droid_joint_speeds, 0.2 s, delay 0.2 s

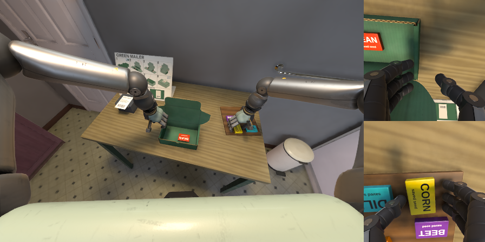R joints 97 51 -123 90 -61 6 39, 536 -358 829, -1 4 -100, 0 100 4, 61, tips 0 -41 145, 23 38 147, 0 38 147, -23 38 147. L joints 111 27 -125 114 -55 -7 69, 528 117 915, 25 -6 -97, 23 97 0, 36, tips 0 28 145, 23 -26 147, 0 -26 147, -23 -26 146. Torso joints 742. Base. Camera 129 -3 1459, 59 -2 -80, -3 -100 0

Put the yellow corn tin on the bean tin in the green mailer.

[-0.02, -0.01, -0.03, 0.00, 0.05, -0.01, 0.02, 0.54, 0.000, 0.000, 0.000, 0.000, 0.000, 0.000, 0.000, 0.000, 0.000, 0.000, 0.000, 0.000, -0.02, -0.01, -0.01, -0.02, 0.01, -0.01, -0.01, 0.72, 0.000, 0.000, 0.000, 0.000, 0.000, 0.000, 0.000, 0.000, 0.000, 0.000, 0.000, 0.000, 0.010, 0.000, 0.000, 0.00]
